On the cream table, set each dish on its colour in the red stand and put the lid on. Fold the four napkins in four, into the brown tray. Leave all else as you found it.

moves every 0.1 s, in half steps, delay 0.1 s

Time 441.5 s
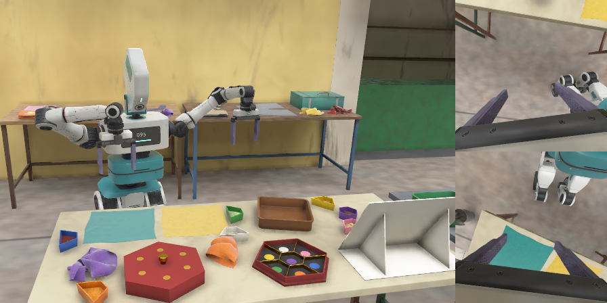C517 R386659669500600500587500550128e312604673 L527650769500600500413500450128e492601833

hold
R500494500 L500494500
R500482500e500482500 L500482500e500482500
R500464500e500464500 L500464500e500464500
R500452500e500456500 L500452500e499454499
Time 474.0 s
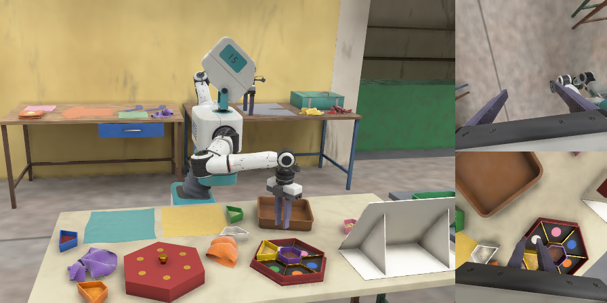C517 R560679597501600502563501423027e487624602 L535633873500600500522500402128e463583859

R542498545506532503500
R542498543504532502500
R542498543504534502500
R541498544504532502500
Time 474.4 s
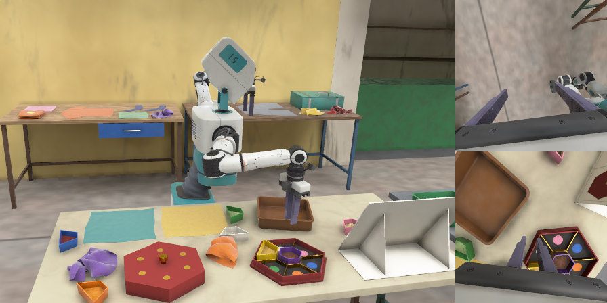C517 R570679606499600505542504409027e497623600 L535633873500600500522500402128e463583859

R537500540504528502500
R529500528503522503500
R518500516503514503500
R508500509
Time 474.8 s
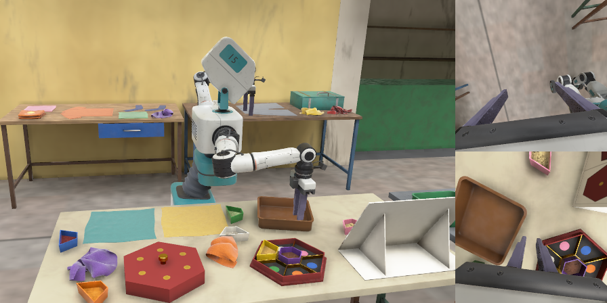C517 R577679614498600507524507403027e505623600 L535633873500600500522500402128e463583859

hold
hold
hold
B497500500
B488500500
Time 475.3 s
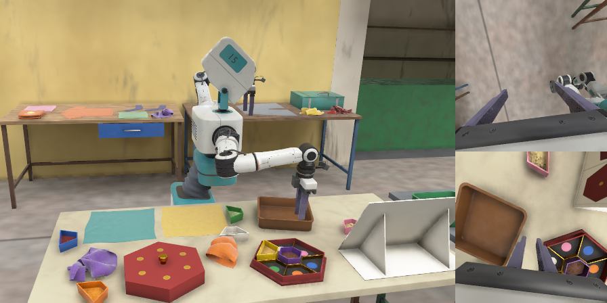C517 R577679615498600508522508403027e505623600 L535633873500600500522500402128e462583859

B475500500
R496498498 B463500500
B453500500
B445500500
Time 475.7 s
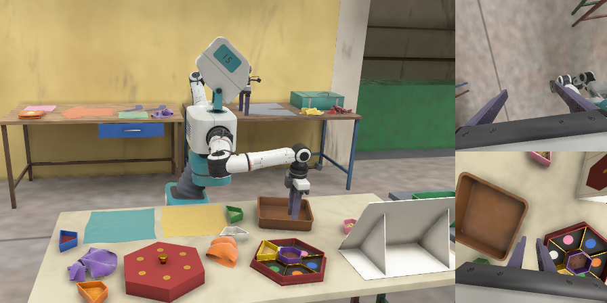C517 R565679612498600508522508403027e490623597 L523633870500600500522500402128e448583856

B440500500
B438500500
B438500500
B442500500
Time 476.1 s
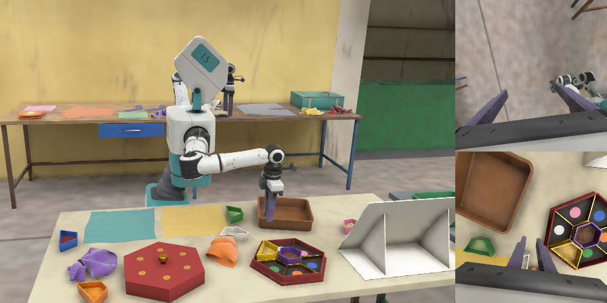C517 R539679606498600508522508403027e463623591 L497633865500600500522500402128e422583850

B449500500
B457500500
B468500500
B480500500
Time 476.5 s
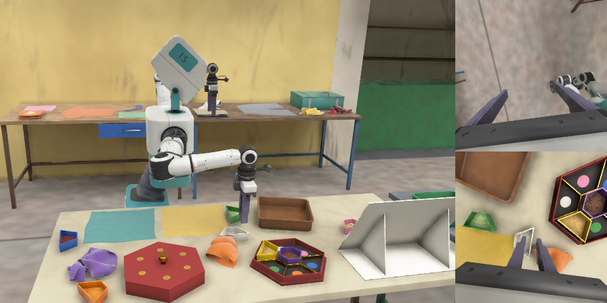C517 R518678601498600508522508403027e444623587 L475633860500600500522500402128e402583846

B492500500
hold
hold
R500506500 B499500500
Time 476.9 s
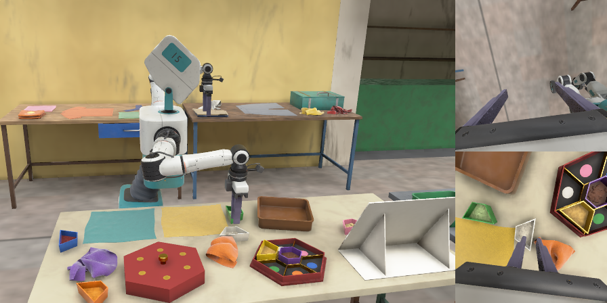C517 R515679601498600508522508403027e442623586 L472633859500600500522500402128e400583845

R500512500
R500522500
R500530500
R500534500
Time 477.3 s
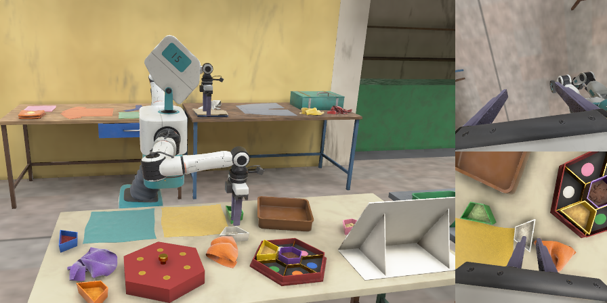C517 R515682601498600508522508403027e442623586 L472633859500600500522500402128e400583845

R500532500
R500524500
R500516500
hold
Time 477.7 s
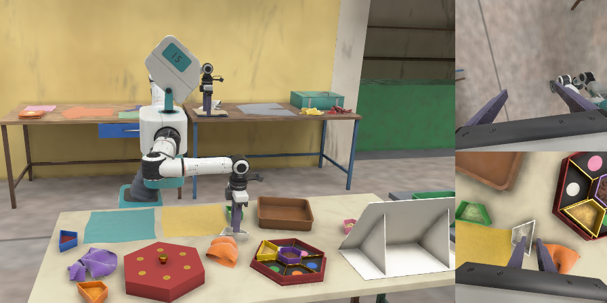C517 R515688601498600508522508403027e441622586 L472633859500600500522500402128e400583845

hold
hold
R501502499
R501508499
R501514501
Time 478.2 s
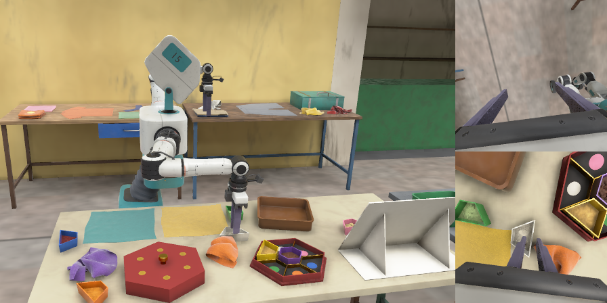C517 R515689600498600508522508403027e441622586 L472633859500600500522500402128e400583845

R500518500
R500520500
R500520500
R500516500
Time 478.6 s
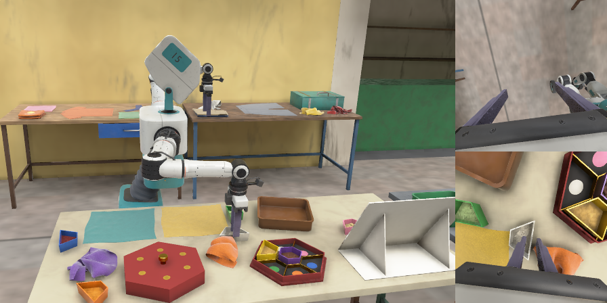C517 R515693601498600508522508403027e442622586 L472633859500600500522500402128e400583845

R500510500
hold
hold
hold
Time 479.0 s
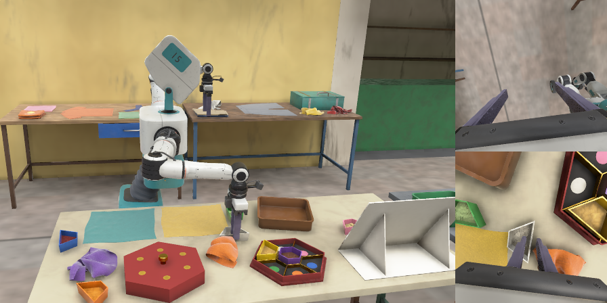C517 R515695601498600508522508403027e442622586 L472633859500600500522500402128e400583845

R500500500500500500492
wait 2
R500500500500500500492
hold
R500500500500500500495
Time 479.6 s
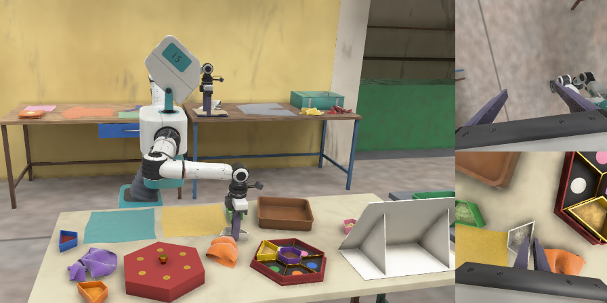C517 R515695600498600508522508403012e442622586 L472633859500600500522500402128e400583845

hold
R500500500500500500497
hold
hold
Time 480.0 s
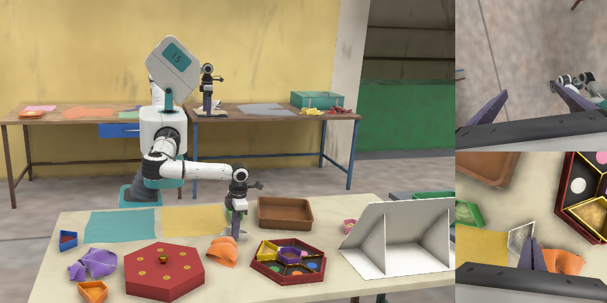C517 R515695600498600508522508403002e442622586 L472633859500600500522500402128e400583845

R500492500
R499482501
R499468501
R500456500
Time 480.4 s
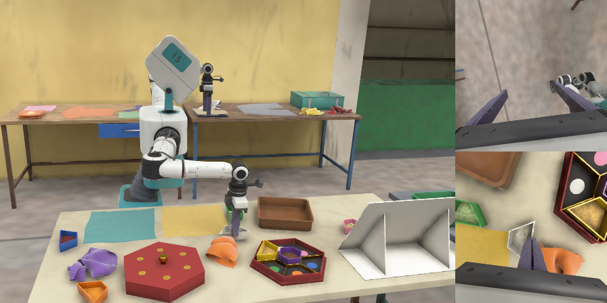C517 R515691601498600508522508403002e441622586 L472633859500600500522500402128e400583845

R500448500e501508499
R500446500500502500500
R503456500500508500500
R506468500499514501500
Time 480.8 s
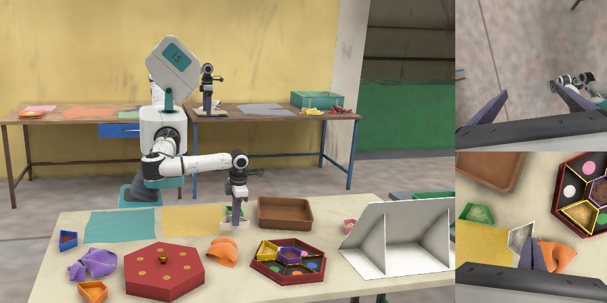C517 R515680601499600508520508402002e442623586 L472633859500600500522500402128e400583845

R511480498499524501500
R516492496499530501500
R517498498499534501500
R517500498499536501500
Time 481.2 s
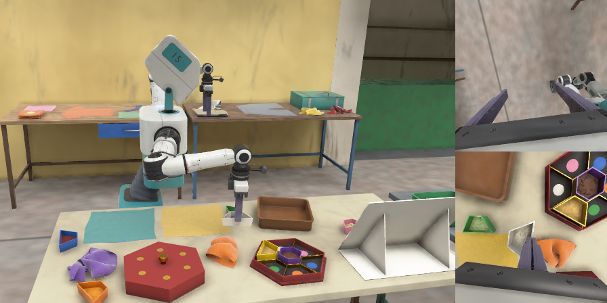C517 R518678600499600507498507400002e445622586 L472633859500600500522500402128e400583845

R517500498499536501500
R517500498497536500500
R516500496497536500500
R516500496500536500500
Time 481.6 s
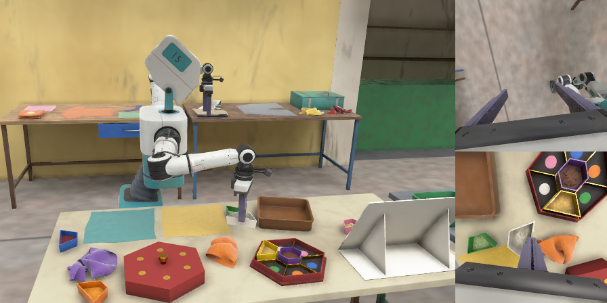C517 R521678599500600505471505404002e448622586 L472633859500600500522500402128e400583845

R519500496500536500500
R519500496499536501500
R517500498499536501500
R517500498497536500500
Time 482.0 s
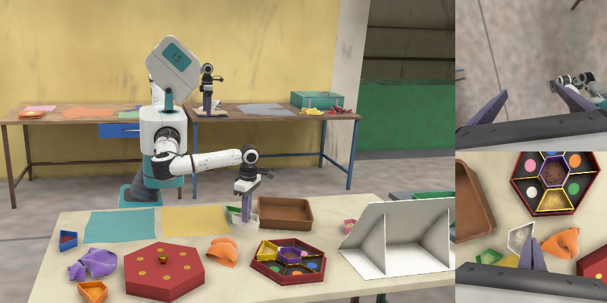C517 R526678599501600505443504418002e451622586 L472633859500600500522500402128e400583845

R517500498497536500500
R516500496499534501500
R516500496499534501500
R517500498499536501500
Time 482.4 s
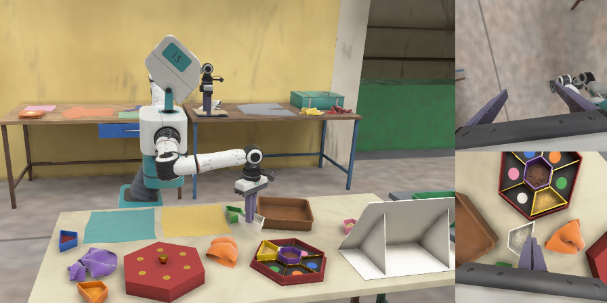C517 R529678598501600503425503434002e455622587 L472633859500600500522500402128e400583845

R517500498499536501500
R516500496497536500500
R516500496497536500500
R517498498499536501500
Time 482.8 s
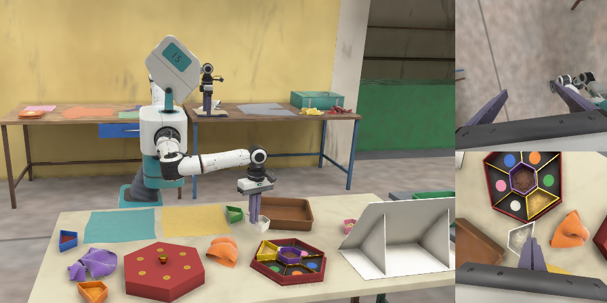C517 R533678597501600501410501457002e458623588 L472633859500600500522500402128e400583845

R517498498499536501500
R516500496497536500500
R516500496499536499500
R517500498499536499500
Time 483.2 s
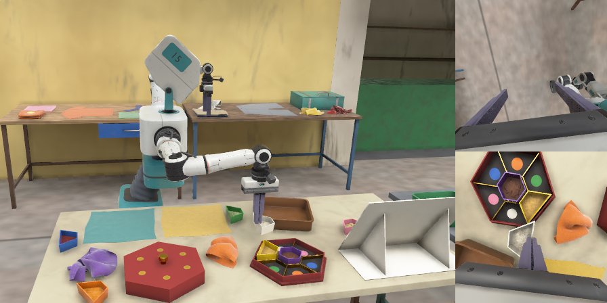C517 R536678597501600500401501484002e462623588 L472633859500600500522500402128e400583845

R519500496499536499500
R519500496499534499500
R517500498499534499500
R517500498499536499500
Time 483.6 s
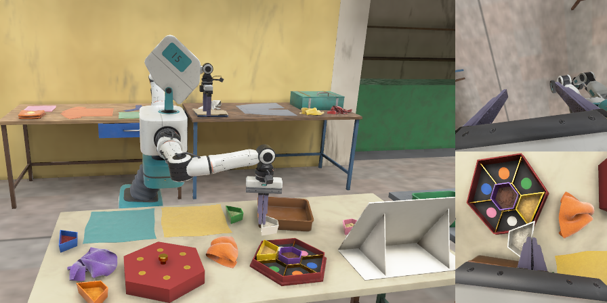C517 R540678596501600499401501511002e466624589 L472633859500600500522500402128e400583845

R516500496500536497500
R516500496500536497500
R517500498497536497500
R517500498497536497500
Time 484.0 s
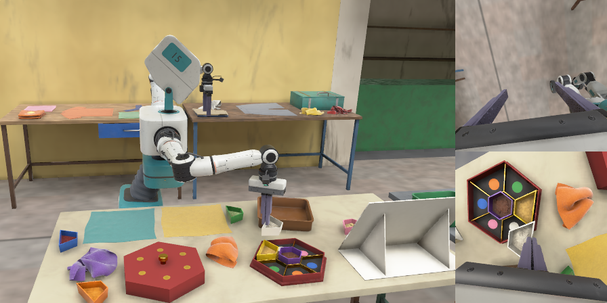C517 R544678596503600497408503538002e469624590 L472633859500600500522500402128e400583845

R516500496499536499500
R516498496499536499500
R519498496499536499500
R519500496500536497500
